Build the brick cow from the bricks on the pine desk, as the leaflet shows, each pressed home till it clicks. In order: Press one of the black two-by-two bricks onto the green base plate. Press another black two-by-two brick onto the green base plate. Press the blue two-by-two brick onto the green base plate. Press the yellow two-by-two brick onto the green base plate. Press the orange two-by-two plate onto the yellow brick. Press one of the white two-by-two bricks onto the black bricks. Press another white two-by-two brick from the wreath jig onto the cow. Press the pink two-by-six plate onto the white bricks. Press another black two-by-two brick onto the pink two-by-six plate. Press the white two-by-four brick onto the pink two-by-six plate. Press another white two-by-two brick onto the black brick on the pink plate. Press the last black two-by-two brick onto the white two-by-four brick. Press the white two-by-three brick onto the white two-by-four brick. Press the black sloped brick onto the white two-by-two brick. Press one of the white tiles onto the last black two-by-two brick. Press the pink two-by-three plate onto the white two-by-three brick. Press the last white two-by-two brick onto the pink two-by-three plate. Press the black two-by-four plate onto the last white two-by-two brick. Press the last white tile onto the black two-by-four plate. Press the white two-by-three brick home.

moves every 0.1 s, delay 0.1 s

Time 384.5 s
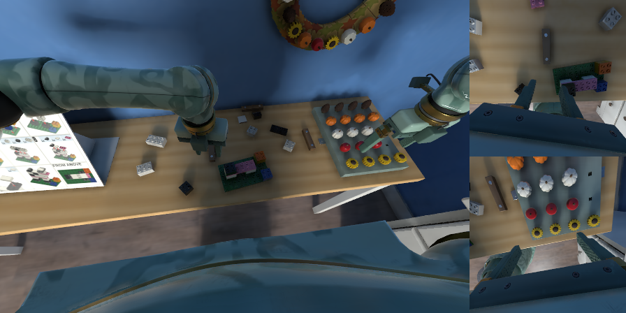C562 R601601311500600500599500514110e635518252 L476605311501600501597500476046e405543292

L467501517500531501500
L468502516500531501500
L469502516500531501500
L468502516500531500500
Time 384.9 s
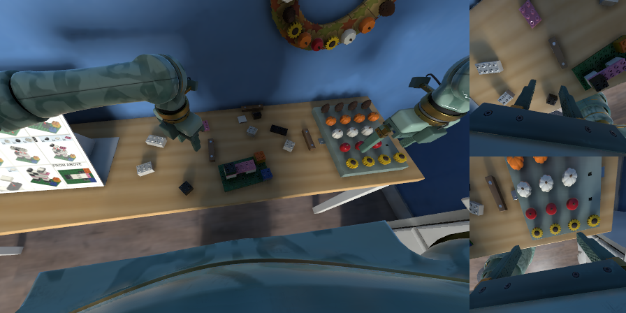C562 R601601311500600500599500514110e635518252 L462606318500600500576500435046e396546287

L468502516501531500500
L468503516501530500500
L468504516501530501500
L467505517501531501500
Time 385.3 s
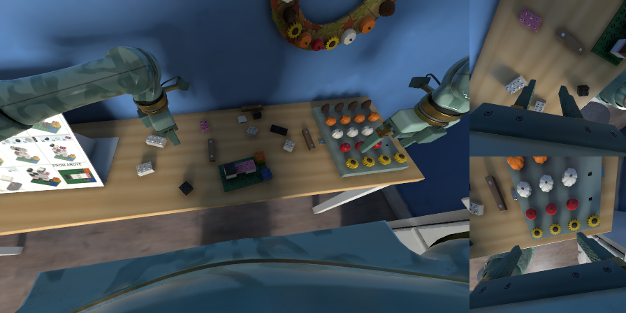C562 R601601311500600500599500514110e635518252 L450607324501600500545499410046e391549282

L466507518501530500500
L467510517501528500500
L470514514501524501500
L476516512501520501500
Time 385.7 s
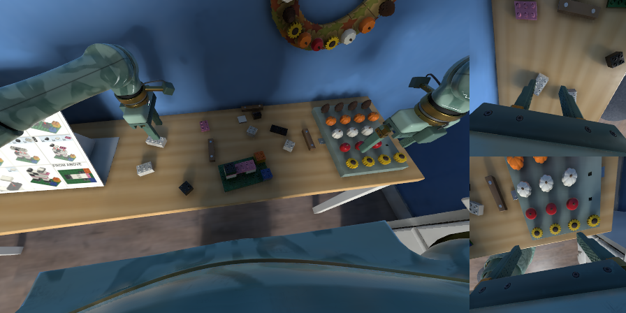C562 R601601311500600500599500514110e635518252 L433611332500600500497500400046e387554277

L485517508501515500500
L492517505501511500500
L497514502500506501500
L499509500
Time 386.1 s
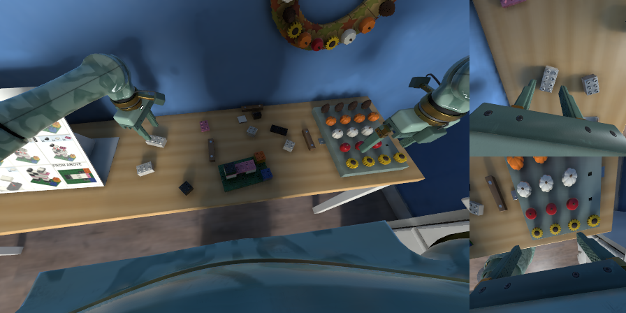C562 R601601311500600500599500514110e635518252 L427619336500600500477500403046e388558276

L500505499
hold
hold
L501499500
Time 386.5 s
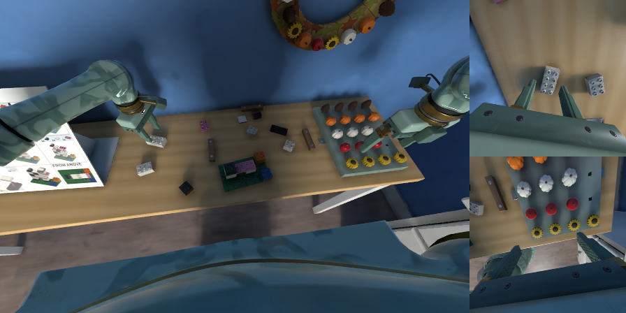C562 R601601311500600500599500514110e635518252 L427621335499600500476499403046e388559276

hold
hold
hold
L498505499
L497511498
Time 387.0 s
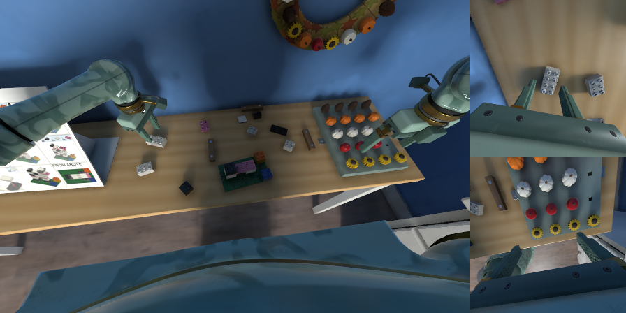C562 R601601311500600500599500514110e635518252 L427621336499600500476500403046e388559276

L497516498500501499500
L498518499
L499516499
L500511499
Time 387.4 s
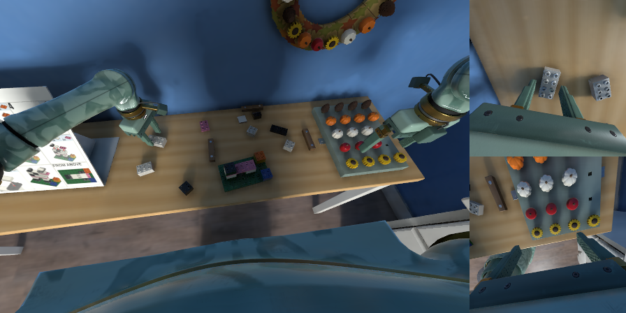C562 R601601311500600500599500514110e635518252 L426628335500600499475499403046e389563275

L500505500
hold
hold
hold
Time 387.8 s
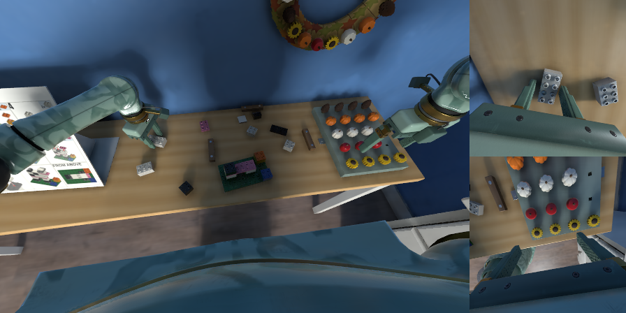C562 R601601311500600500599500514110e635518252 L426630335500600500475500403046e389564275

L500500499501500500460
L500500499501500500460
L500499499500500500460
L500499500500500500490
L500499500500500500490
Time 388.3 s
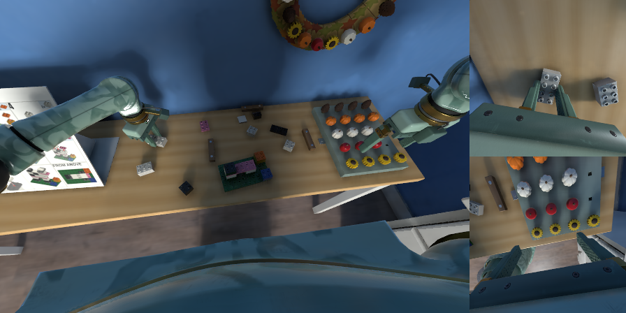C562 R601601311500600500599500514110e635518252 L426630335500600500475500403031e389564274

L500500500500500500490
hold
hold
L500499499
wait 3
L500493500
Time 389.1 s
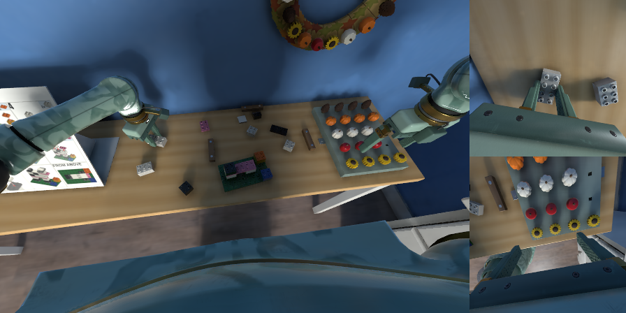C562 R601601311500600500599500514110e635518252 L426630335500600500475500403030e389564274

L501486499
L505477497500498500500
L512471495500497500500
L523470491499495500500
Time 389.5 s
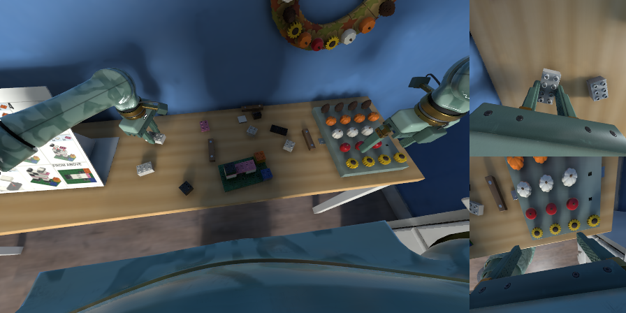C562 R601601311500600500599500514110e635518252 L428623334500600501477501403030e388561275

L533473486499494500500
L544478482500492500500
L552482479500490500500
L556486477499489500500
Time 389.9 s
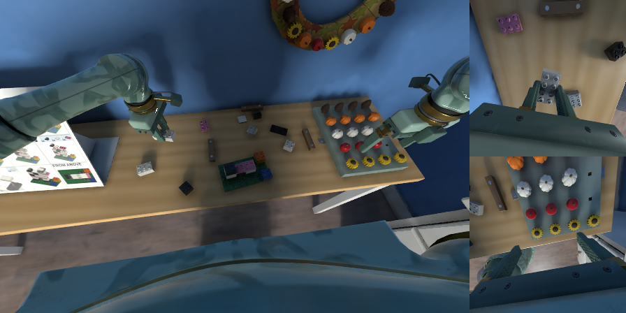C562 R601601311500600500599500514110e635518253 L447611327500600501490501401030e392554281

L556488477499489500500
L557490477500489499500
L557490477500488499500
L557491477500488500500e540493522
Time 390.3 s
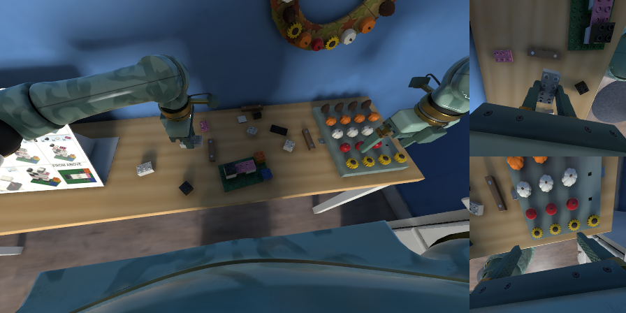C562 R601601311500600500599500514110e635518252 L471607318500600501507501400030e405550291

L556491477500489500500e543493520
L552493478500490499500e543492516
L547494481500492499500e541493512
L539497484500494499500
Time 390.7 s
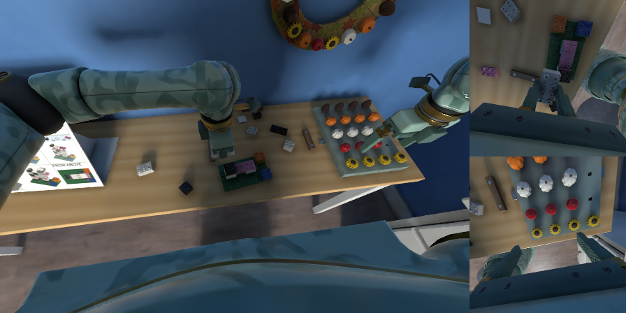C562 R601601311500600500599500514110e635518252 L492604310500600501520502402030e419547297

L531500488500496500500
L523504491500497500500
L516507493500498499500
L509509496
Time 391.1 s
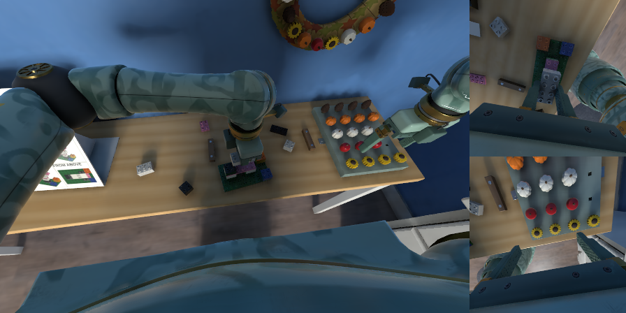C562 R601601311500600500599500514110e635518252 L505605305500600501526502404030e434547300

L503510498500499500500
L500508500
L500505500
hold
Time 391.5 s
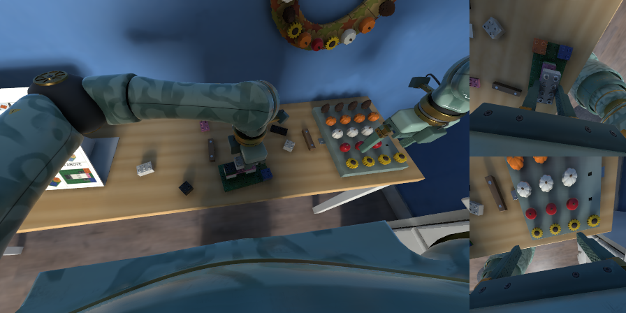C562 R601601311500600500599500514110e635518252 L506609304499600501527501404030e435549299

hold
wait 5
L500505501
L501509503
L501510503
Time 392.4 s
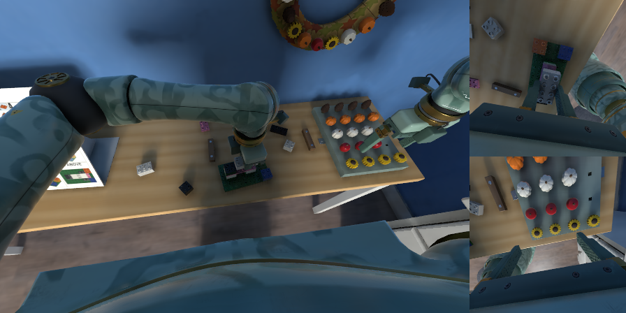C562 R601601311500600500599500514110e635518253 L506611305499600501527501404030e435551299

L500510501501500499500
L499509499
L498507499
L499505500
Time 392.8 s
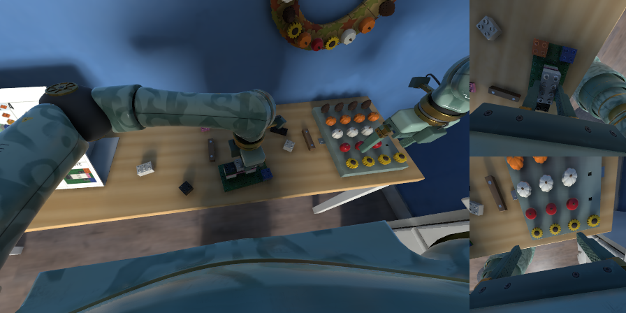C562 R601601311500600500599500514110e635518252 L506615305500600502527502404030e435554298

L500504499
L500503499
L500502500
L500501500
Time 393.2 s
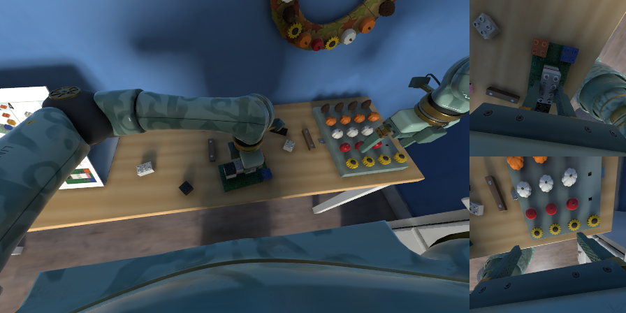C562 R601601311500600500599500514110e635518253 L506617305500600502527502404030e435555298

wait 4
L500505500
L500510500
L500513500
L499514500
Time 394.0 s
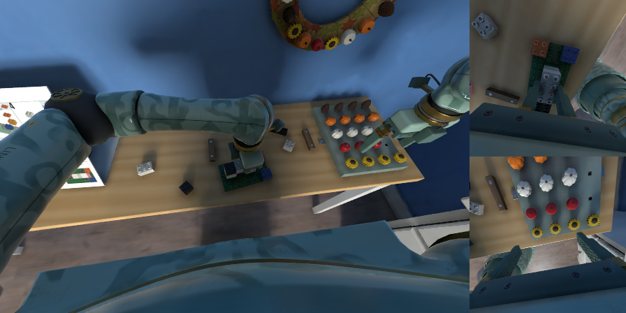C562 R601601311500600500599500514110e635518253 L506618306500600503527502404031e435555298

L499513500
hold
L499508499
L499503499
L499502499e501504499
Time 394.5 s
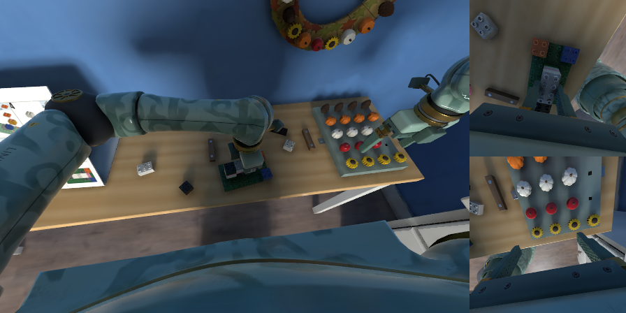C562 R601601311500600500599500514110e635518253 L506618305501600502527502404031e435556298

hold
hold
hold
R494501502500498500500 L500502499499500501510
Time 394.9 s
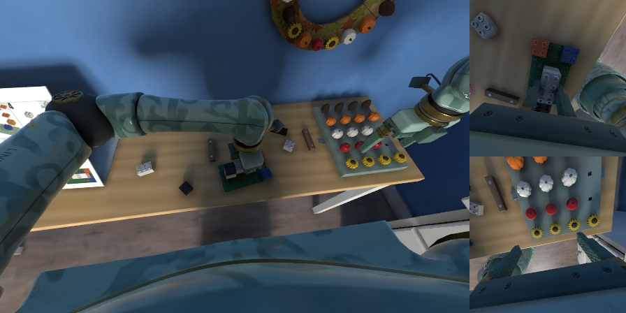C562 R601601311500600500599500514110e635518253 L506618305500600502527502404030e435556298

R487503504500496500460 L500500499
R476506508500491500460 L499495499
R467508512499486500460e497590516 L498487500500500500506
R458511516500480500477 L492482500
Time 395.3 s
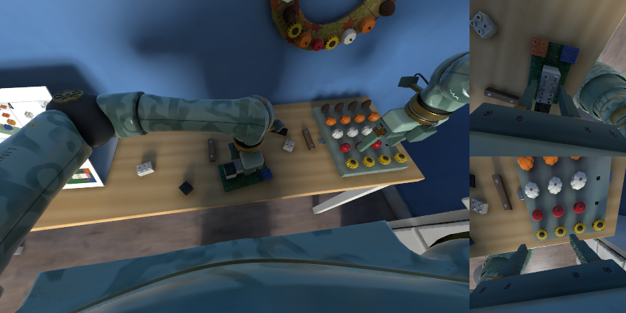C562 R594602313500600499597500523059e636540257 L506616305500600502527502404047e434554298

R450512520501473500500 L482480500
R445513521501470500500 L465479501
R446512521500470499500 L451479501
R448513519500471499500 L443479500499501500500e445486488
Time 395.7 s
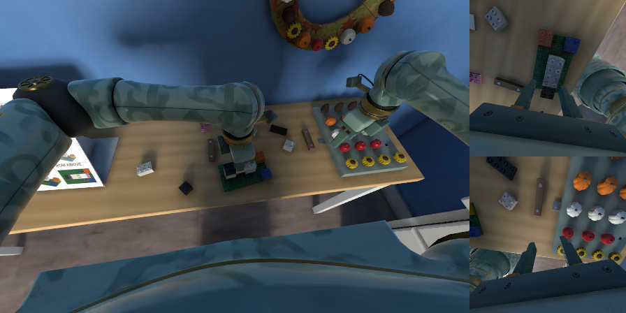C562 R575607320500600500584501554047e625564269 L498609305500600502527502404046e426549298

R451514518501474500500 L439480500e443488481
R459515515501479501500 L437481501e443488475
R468514512500484500500 L437481501499500501500e446487471
R478515507500490500500 L438482500e450488467
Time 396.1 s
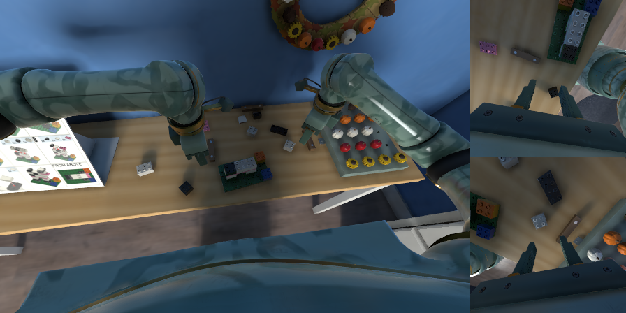C562 R553614329500600500555500584047e605578285 L469599306501600501527501404046e396542287

R486515505501494500500 L441482500
R494512502501497501500 L450485500
R499508500 L460488500
R501505499500500500500 L472492500
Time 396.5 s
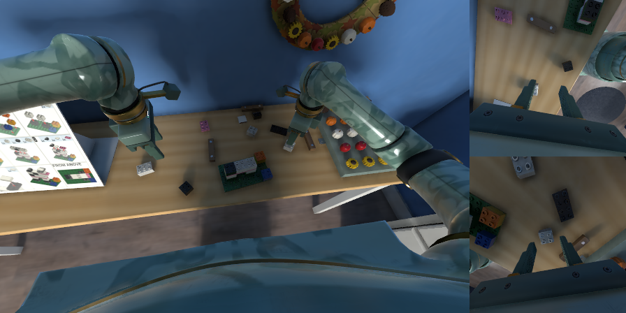C562 R548619331500600500547500588047e601582285 L448592306500600501527501404046e383539276

L483495501
L492497500
hold
hold
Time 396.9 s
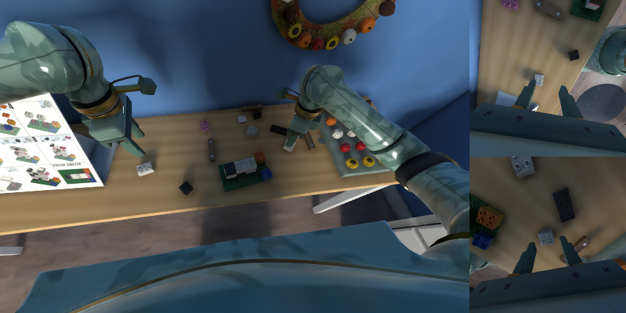C562 R548621331500600500547500588047e600583284 L439590306500600500527500404046e377537270

hold
R500505499e496507495 L500500500
R500512498
R500517498
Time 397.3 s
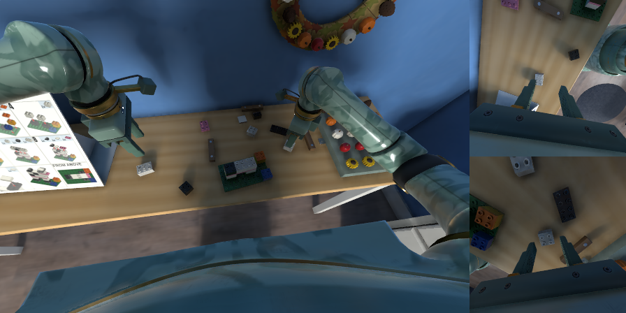C562 R548623330500600500547500588047e599585283 L439590306500600500527500404046e377537270

R500519498
R500516499
R500511500
R500506499
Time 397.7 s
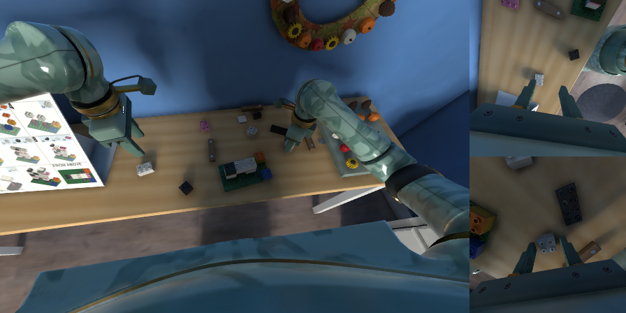C562 R548630330500600499547500588047e597589279 L439590306500600500527500404046e377537270

hold
hold
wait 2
R500500500500500500460
R500500500500500500460
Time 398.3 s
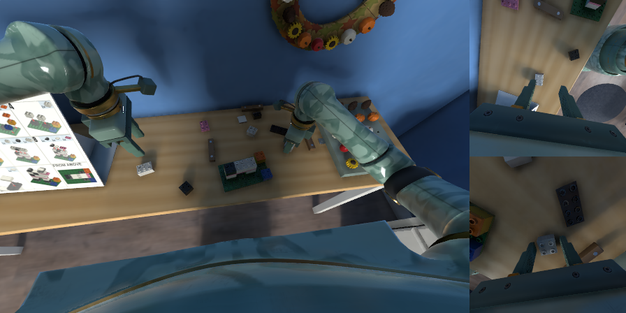C562 R548631330500600500547500588047e597589279 L439590306500600500527500404046e377537270

R500499500500500500464
hold
hold
hold
R500493499
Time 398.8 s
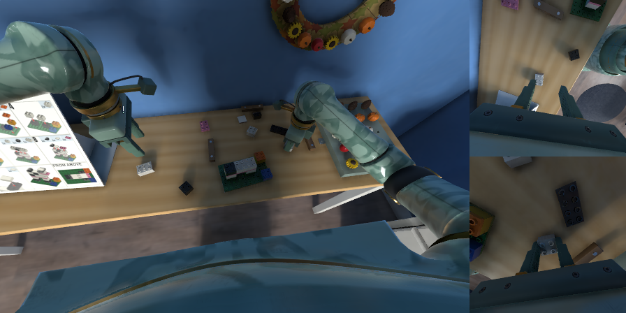C562 R548631330500600500547500588031e597589279 L439590306500600500527500404046e377537270

R499485499
R495476497500504500500
R488469493500508500500e504483517
R477468488500511500500
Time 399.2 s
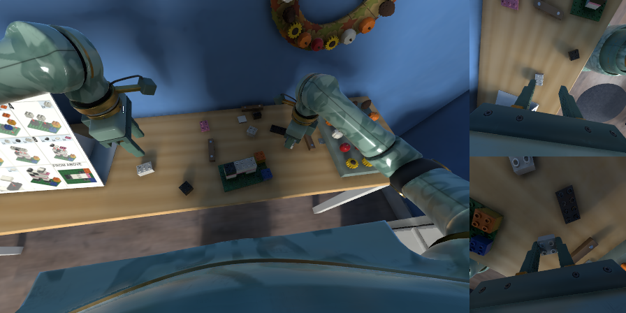C562 R545621329500600500552500585031e599584284 L439590306500600500527500404046e377537270

R468471483499515500500
R458474477499520500500
R451478473499523500500e477480531
R447482472500524500500e468483530
